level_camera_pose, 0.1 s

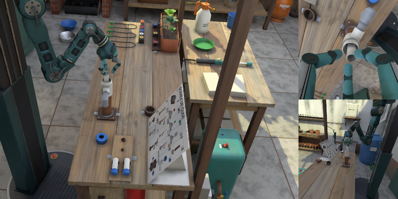R -138 949 1313, 4 100 2, -100 4 3, 27, tips 0 -22 152, 19 11 152, -19 11 152. Base. Camera 1253, 5 65 76, 100 -7 0
R466737578504600502400504503027t500500500i500500500m500500500 B500500500

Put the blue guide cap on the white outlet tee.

R473735571519598504402518512055t500485500i514508500m486508500
